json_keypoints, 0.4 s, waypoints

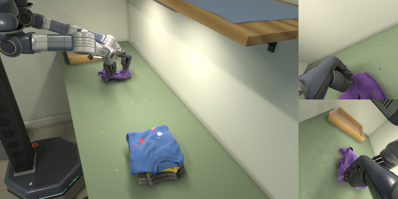R 508 43 833, 0 0 -100, 17 99 0, 0, tips 14 39 125, 21 51 126, 4 50 125, -13 47 122, -28 48 109. L 649 119 831, 1 0 -100, -90 -43 -1, 0, tips 15 -32 124, 21 -46 124, 4 -46 125, -13 -47 122, -28 -49 109. Base. Camera 336 -1324 1563, 26 79 -56, 95 -30 1
{"right": {"points": [508.0, 42.9, 953.3, 506.4, 33.0, 833.3, 509.8, 52.7, 833.3], "thumb": [14.5, 38.7, 125.0], "index": [21.4, 51.4, 126.0], "middle": [3.8, 49.9, 125.2], "ring": [-12.7, 46.7, 121.8], "little": [-27.8, 48.4, 108.9]}, "left": {"points": [647.9, 119.0, 950.9, 639.8, 114.9, 830.8, 657.9, 123.6, 830.9], "thumb": [15.1, -31.8, 123.9], "index": [21.4, -45.7, 123.9], "middle": [3.8, -46.0, 124.9], "ring": [-12.5, -47.3, 122.0], "little": [-27.8, -49.1, 109.4]}, "base": [0.0, 0.0, 0.000]}

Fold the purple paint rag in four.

{"right": {"points": [493.8, 47.2, 978.3, 492.0, 37.6, 858.3, 495.6, 57.3, 858.3], "thumb": [16.9, 57.1, 118.1], "index": [20.0, 41.1, 121.9], "middle": [4.3, 45.4, 123.2], "ring": [-12.7, 47.3, 121.8], "little": [-27.7, 49.0, 108.9]}, "left": {"points": [643.4, 120.6, 975.9, 634.3, 118.6, 855.8, 653.9, 122.9, 855.9], "thumb": [16.4, -46.9, 119.4], "index": [20.0, -39.3, 121.7], "middle": [4.6, -42.0, 122.8], "ring": [-12.5, -47.6, 122.0], "little": [-27.7, -49.9, 109.4]}, "base": [0.0, 0.6, 0.000]}
